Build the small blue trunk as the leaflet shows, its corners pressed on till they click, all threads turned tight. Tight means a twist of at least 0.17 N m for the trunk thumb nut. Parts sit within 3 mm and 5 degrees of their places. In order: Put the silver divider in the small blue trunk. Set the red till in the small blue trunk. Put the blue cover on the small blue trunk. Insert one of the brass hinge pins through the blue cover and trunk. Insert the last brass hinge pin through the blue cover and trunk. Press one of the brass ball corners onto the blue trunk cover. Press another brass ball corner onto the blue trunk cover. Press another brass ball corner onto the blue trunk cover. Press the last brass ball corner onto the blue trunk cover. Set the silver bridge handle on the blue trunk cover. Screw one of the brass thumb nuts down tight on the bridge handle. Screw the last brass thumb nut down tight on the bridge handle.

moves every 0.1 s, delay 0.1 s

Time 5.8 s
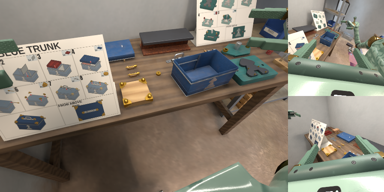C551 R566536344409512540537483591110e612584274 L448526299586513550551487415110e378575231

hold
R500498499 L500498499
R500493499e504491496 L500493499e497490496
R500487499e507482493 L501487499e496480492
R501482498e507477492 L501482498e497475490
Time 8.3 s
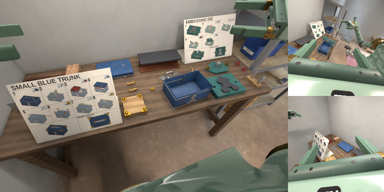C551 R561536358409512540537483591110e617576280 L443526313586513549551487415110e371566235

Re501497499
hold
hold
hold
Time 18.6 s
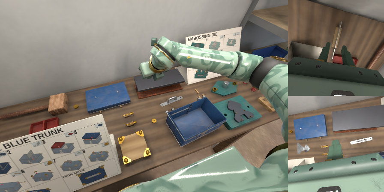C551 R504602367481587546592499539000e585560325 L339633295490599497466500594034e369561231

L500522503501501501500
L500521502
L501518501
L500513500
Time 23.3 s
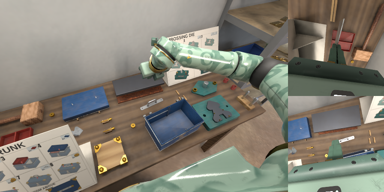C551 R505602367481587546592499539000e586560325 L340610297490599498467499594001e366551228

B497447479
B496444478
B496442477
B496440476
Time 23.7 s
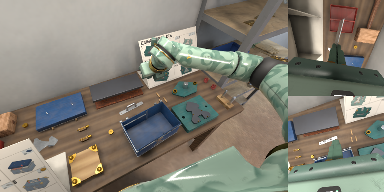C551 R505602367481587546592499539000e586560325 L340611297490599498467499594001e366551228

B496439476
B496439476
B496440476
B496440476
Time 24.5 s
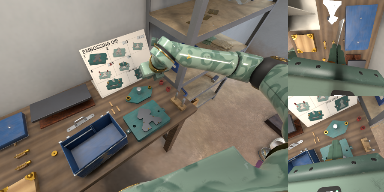C551 R504602367481587546592500539000e585560325 L339610297490599498467499594001e365551228

B497452481
B497456483
B498461484
B498465486
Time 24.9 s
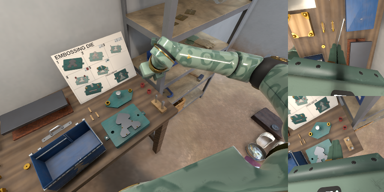C551 R504602367481587546592500539000e585560325 L339610296490599498467499594001e365551228

B498470488
B499475490
B500481493
B499486495
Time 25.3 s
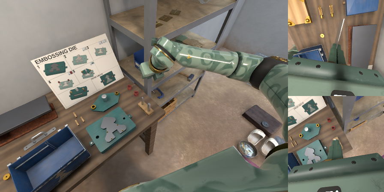C551 R504602367481587546592500539000e585560325 L339610297489599498467499594001e365551228

B499492497
hold
hold
hold
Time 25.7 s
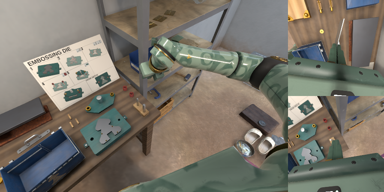C551 R504602367481587546592500539000e585560325 L339610297489599498467499594001e365551228

hold
hold
hold
hold
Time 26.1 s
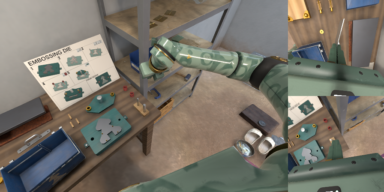C551 R504602367481587546592499539000e585560325 L339610297490599498467499594001e365551228

L508501500500504500500
L518502500500509500500
L534503499500518500500
L549505499500526499500
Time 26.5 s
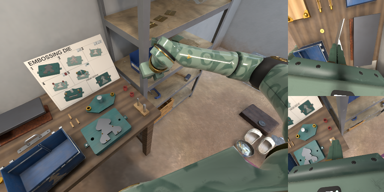C551 R504602367481587546592499539000e585560325 L343611297489599499473499596001e365551227

L559507499500530499500
L564507500500533499500
L566507500500535499500
L566508499499534499500
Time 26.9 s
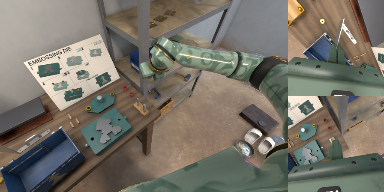C551 R504602367481587546592499539000e585560325 L367614297489599503516498599001e365552223

L562507499499532499500
L555506500500528500500
L540504500500521500500
L526502499500513499500
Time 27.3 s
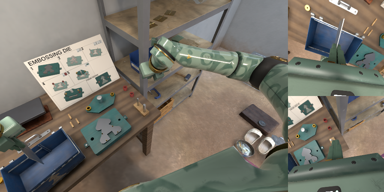C551 R504602367481587546592499539000e585560325 L393617296491599507560500580001e366556227

L512501499500506499500
hold
hold
hold
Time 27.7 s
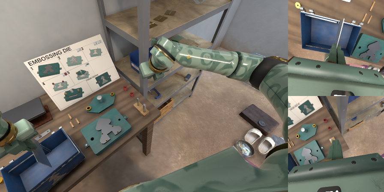C551 R504602367481587546592499539000e585560325 L400618296492599508569499572001e367557229

L500502497
L500505495500499500500
L499507495
L499507497
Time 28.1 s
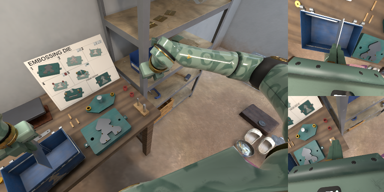C551 R504602367481587546592499539000e585560325 L400620295492599508569499573001e367557228

L500508499
L500509499
L500512499
L501517500
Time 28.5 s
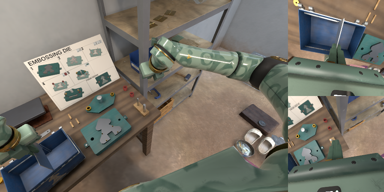C551 R504602367481587546592499539000e585560325 L399624294492599508569499573001e367559227

L501523500
L501526500
L500526500501500501500
L501525500
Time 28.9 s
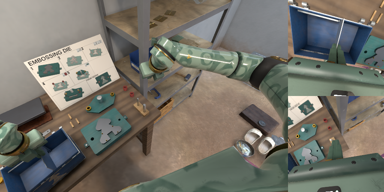C551 R504602367481587546592499539000e585560325 L399634294492599508569500573001e369563228

L501523500
L500520500
L500514500
L500507500
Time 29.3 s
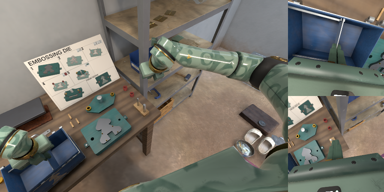C551 R504602367481587546592499539000e585560325 L399644295492599508568500573001e372568228

L500503499
hold
hold
hold
L501499500500500500525
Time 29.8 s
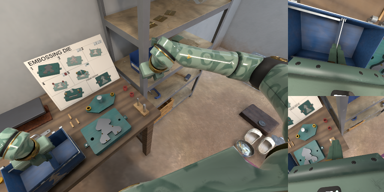C551 R504602367481587546592499539000e585560325 L399646295492599509568499573001e372569228

hold
L500499500
hold
L500496499
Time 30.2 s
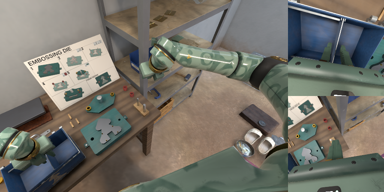C551 R504602367481587546592499539000e585560325 L399645295492599509569499573026e372569228

L500489499
L499482500
L498477500
L490474501501501501503
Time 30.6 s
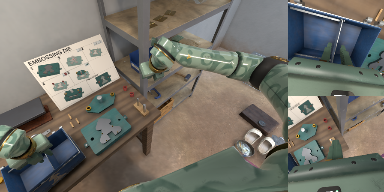C551 R504602367481587546592499539000e585560325 L399640295491599509568499573026e371567228

L476472502502502502500
L460477502503503503504
L447487503503504503500
L440496504504504504503
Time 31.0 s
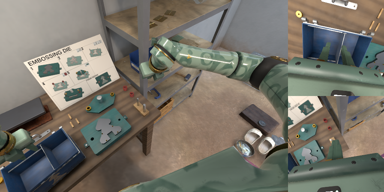C551 R504602367481587546592500539000e585560325 L386630295489599513571499570033e367560224

L439503504505504504500
L449508503504503504500
L466512502503502503500
L483511501502502502500
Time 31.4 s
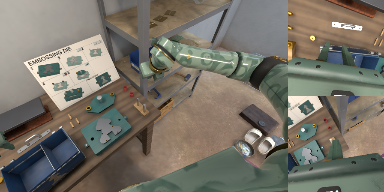C551 R504602367481587546592499539000e585560325 L363631297484597519575499567036e366556218

L494505500
hold
hold
hold
hold
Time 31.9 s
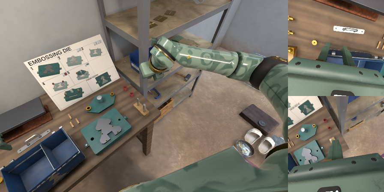C551 R504602367481587546592499539000e585560325 L360634297483597520576499565036e366557218

hold
L501500499
hold
hold
L501500500
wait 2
B500502500
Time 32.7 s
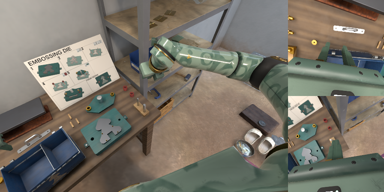C551 R504602367481587546592499539000e585560325 L360634297483597520576499565036e366557218

B499505500
B498508500
L499500499 B498512500
B497516500
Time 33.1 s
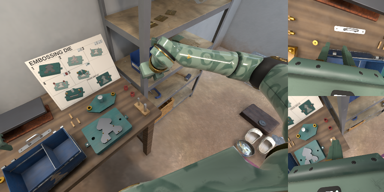C551 R504602367481587546592500539000e585560325 L360634297483597520576499566036e366557217

B496519500
B496522500
B496525500
B495528500
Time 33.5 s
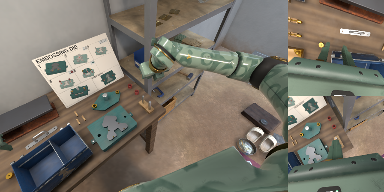C551 R504602367481587546592500539000e585560325 L360634297483597520576499566036e366557218

B494532500
B493534500
B493537500
B493539500
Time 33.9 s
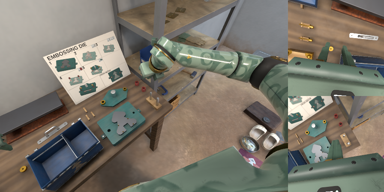C551 R504602367481587546592500539000e585560325 L360634297483597520576499566036e366557218

B492541500
B492543500
B492545500
B491547500
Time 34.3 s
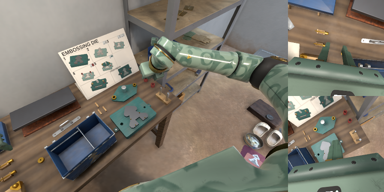C551 R504602367481587546592500539000e585560325 L360634297483597520576499566036e366557218

B490548500
B491549500
B491551500
B490551500
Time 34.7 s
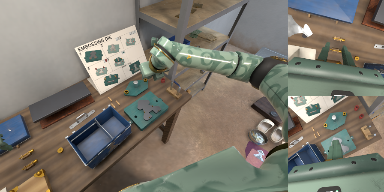C551 R504602367481587546592500539000e585560325 L360634297483597520576499566036e366557218

B490552500
B490552500
B490552500
B490551500
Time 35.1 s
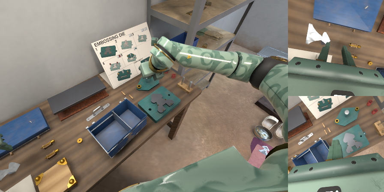C551 R504602367481587546592499539000e585560325 L360634297483597520576499566036e366557218

B491550500
B491551500
B491549500
B491548500
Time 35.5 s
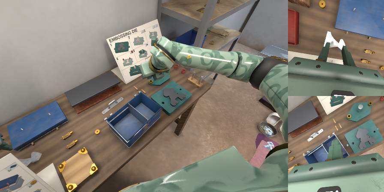C551 R504602367481587546592499539000e585560325 L360634297483597520576499566036e366557218

B491547500
B491545500
B492542500
B492541500
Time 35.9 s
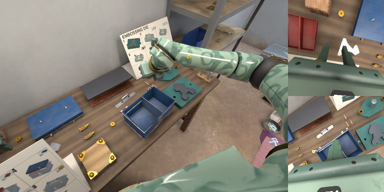C551 R504602367481587546592499539000e585560325 L360634297484597520576499565036e366557218

B493539500
B493537500
B494533500
B494531500
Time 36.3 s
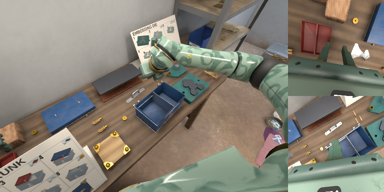C551 R504602367481587546592499539000e586560325 L360634297484597520576499565036e366557218

B495528500
B495525500
B496521500
B497518500
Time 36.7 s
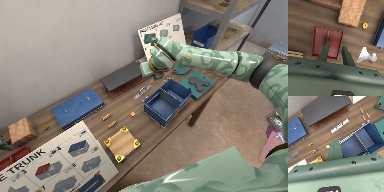C551 R504602367481587546592499539000e585560325 L360634297483597520576499565036e366557218

B497515500
B498511500
B498508500
hold
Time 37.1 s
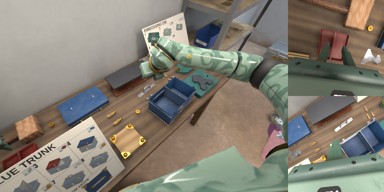C551 R504602367481587546592499539000e585560325 L360634297484597520576499565036e366557218

hold
hold
hold
hold
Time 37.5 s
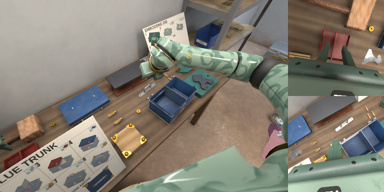C551 R504602367481587546592499539000e585560325 L360634297483597520576499565036e366557218

hold
L500506500
L501515500
L501525499
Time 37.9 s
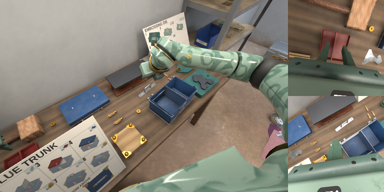C551 R504602367481587546592499539000e585560325 L360635297483597520576499566036e366557218

L501531499
L501528499
L500518500500500501500
L500508500
